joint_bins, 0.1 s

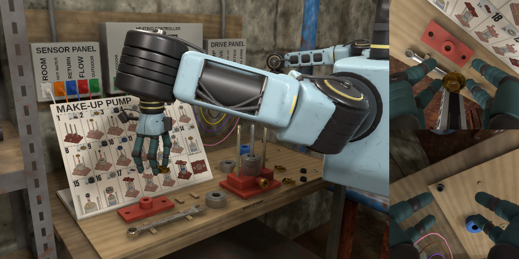R joints 114 63 -122 76 -77 82 46, 518 -444 127, 1 0 -100, -81 59 -1, 53, tips 19 -35 117, 19 35 118, -19 35 118, -19 -35 118. L joints 115 47 -117 100 -75 79 -22, 491 219 141, 1 1 -100, 36 -93 0, 49, tips 19 33 131, 19 -32 131, -19 -26 134, -19 26 134. Torso joints 647. Base. Camera -110 757 464, 63 -73 -28, -76 -65 0

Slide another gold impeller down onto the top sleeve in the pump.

128 128 128 128 128 129 128 123 128 128 128 128 128 128 128 128 128 128 128 128 133 118 131 129 135 130 128 111 128 128 128 128 128 128 128 128 128 128 128 128 127 128 128 128
